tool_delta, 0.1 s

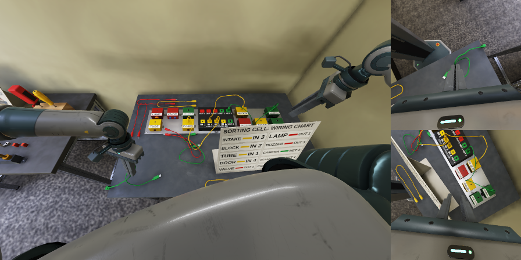R 420 428 356, -20 97 15, 61 1 79, 28. L -271 567 136, -11 94 -32, -95 0 31, 3. Base. Head -19 58. Camera 1523, 0 85 52, 100 0 0

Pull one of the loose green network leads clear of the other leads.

R500500500500500500500 L481465522497502510497 B500500500
